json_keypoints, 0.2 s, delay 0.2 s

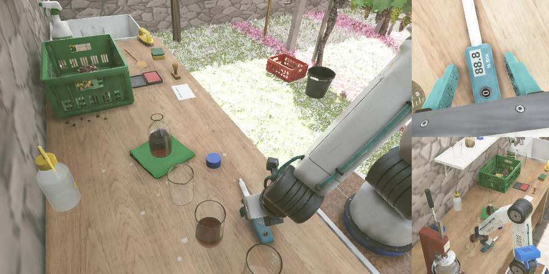R 547 -171 910, -9 -46 -88, -98 20 0, 62. Camera 841 134 1486, -33 -69 -64, -91 42 2
{"arm": {"points": [557.7, -115.7, 1016.3, 586.9, -178.8, 910.3, 506.9, -162.6, 910.1]}}

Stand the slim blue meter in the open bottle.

{"arm": {"points": [557.3, -119.7, 1003.7, 586.6, -182.8, 897.7, 506.6, -166.7, 897.4]}}
